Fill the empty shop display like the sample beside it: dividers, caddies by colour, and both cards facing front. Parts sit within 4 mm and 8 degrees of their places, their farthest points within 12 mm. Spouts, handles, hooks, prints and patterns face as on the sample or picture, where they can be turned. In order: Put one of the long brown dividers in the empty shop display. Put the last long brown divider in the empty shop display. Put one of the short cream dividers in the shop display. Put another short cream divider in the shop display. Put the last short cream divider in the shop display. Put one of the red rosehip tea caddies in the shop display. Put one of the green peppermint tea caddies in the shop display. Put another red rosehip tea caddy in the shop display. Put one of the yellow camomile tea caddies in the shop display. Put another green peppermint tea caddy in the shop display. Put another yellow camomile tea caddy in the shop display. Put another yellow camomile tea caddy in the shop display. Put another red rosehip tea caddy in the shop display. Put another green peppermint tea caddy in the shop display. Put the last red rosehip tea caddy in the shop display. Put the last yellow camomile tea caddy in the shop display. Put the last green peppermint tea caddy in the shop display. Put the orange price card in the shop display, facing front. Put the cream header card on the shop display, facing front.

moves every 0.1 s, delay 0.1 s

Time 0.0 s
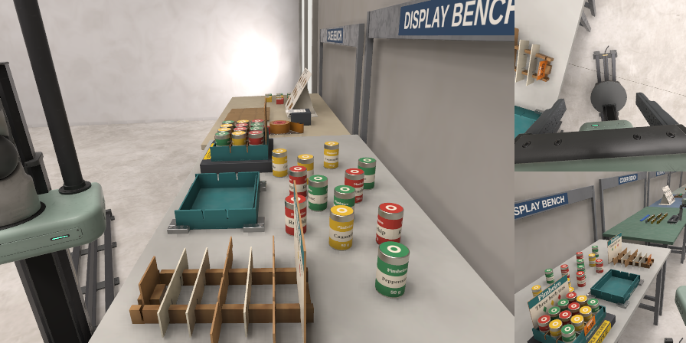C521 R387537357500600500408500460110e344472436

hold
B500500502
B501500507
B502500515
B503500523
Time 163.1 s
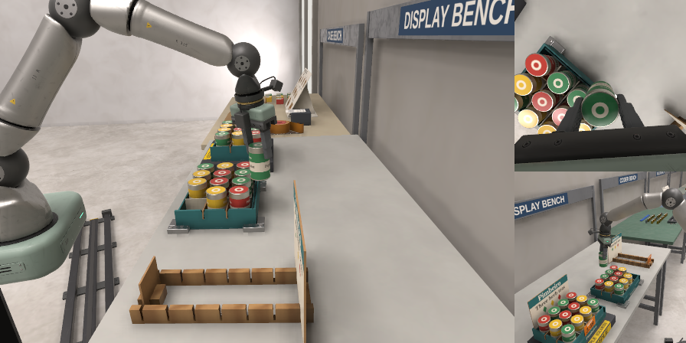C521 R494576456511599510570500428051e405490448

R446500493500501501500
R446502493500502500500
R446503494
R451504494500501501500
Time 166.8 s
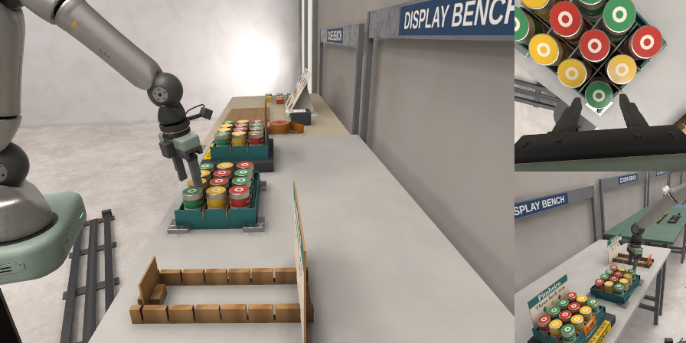C521 R453588447510599509569500428059e376475440

R494489462499488502500
R493499453498485502500
R492505448497484502463
R492508447497484502500
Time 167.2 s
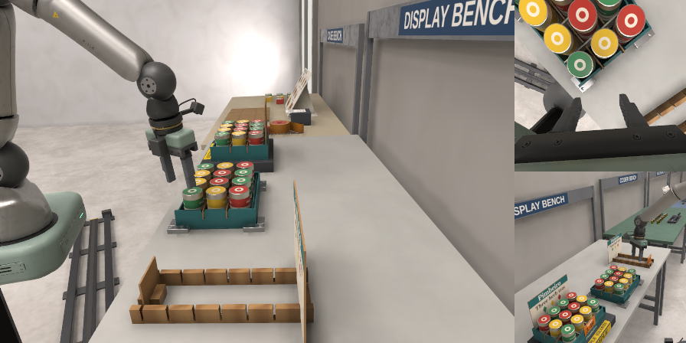C521 R451584429506599508582500442059e373474435

R492508447497483501500
R492507446497483501500
R492507446497483501500
R492507446497483501500
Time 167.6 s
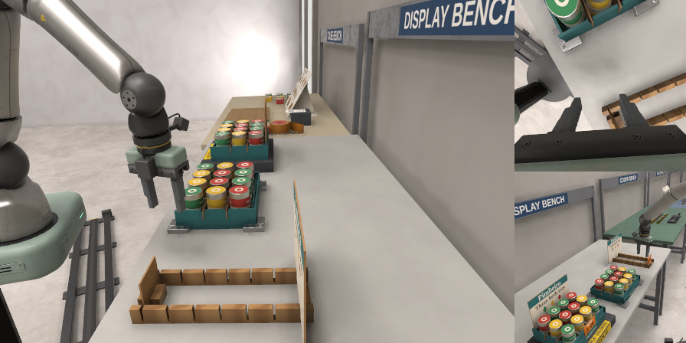C521 R448587405502600505594500465044e378475431

R492507448497484501500
R493506453497485501500
R494505460497487500500e513506490
R496504472498491500500
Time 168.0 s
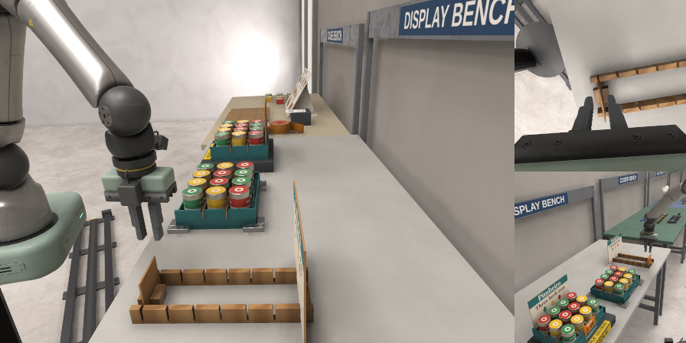C521 R446590383500600502599500488022e385478425

R498502483498495500500
R499501492499498500500
R500500498
hold
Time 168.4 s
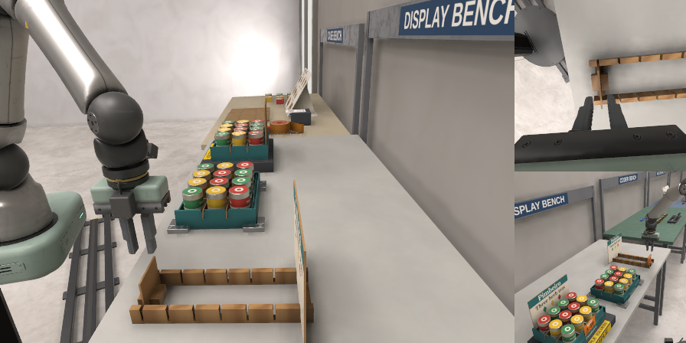C521 R445591377500600500600500495022e388479422

hold
R500507501
R500514501
R500521500
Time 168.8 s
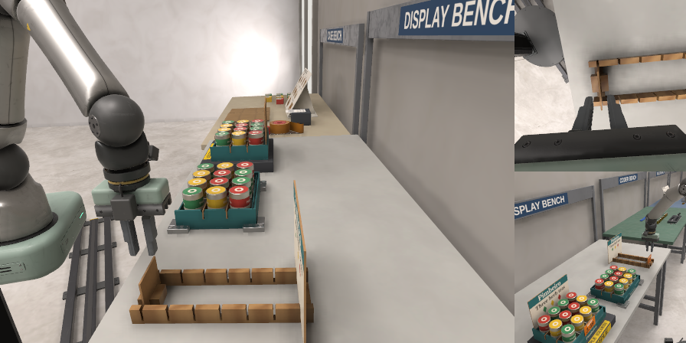C521 R445593377500600500600500495022e389479422

R500524500500499500500
R500519500
R500511500
hold
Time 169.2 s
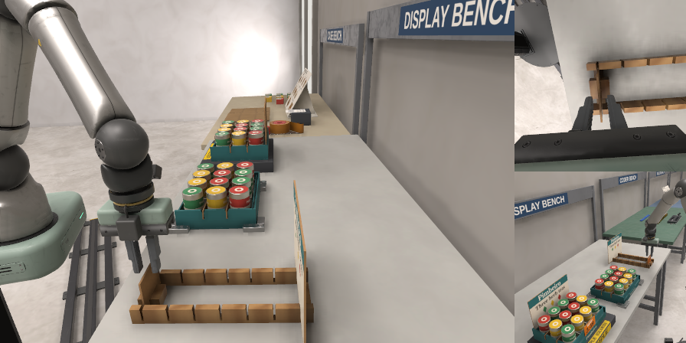C521 R445601377500600500600500496022e394482421

R500501500
R500500500500500500478
hold
hold
hold
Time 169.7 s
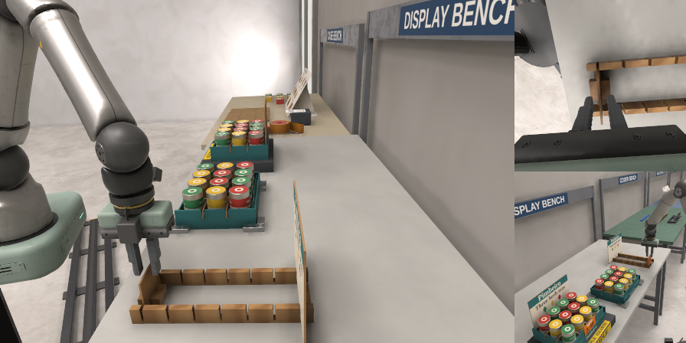C521 R445602377500600500600500496022e395482420

hold
hold
hold
hold
R500497500
